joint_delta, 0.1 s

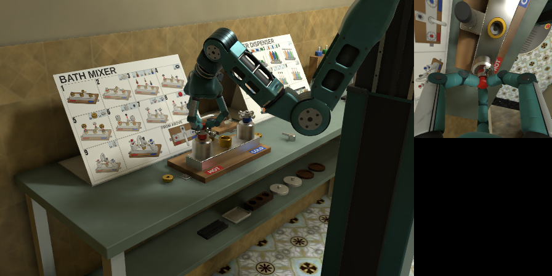R joints 59 15 117 -27 -99 -148, 239 -362 126, 1 -1 -100, 23 97 -1, 16, tips 0 -17 135, 14 8 135, -14 8 135. Torso joints 715. Base. Camera 985 364 526, -67 -64 -38, -69 72 1

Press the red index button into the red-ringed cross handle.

R501492472503525513485t500513492i482488484m518488485 T499 B500500500
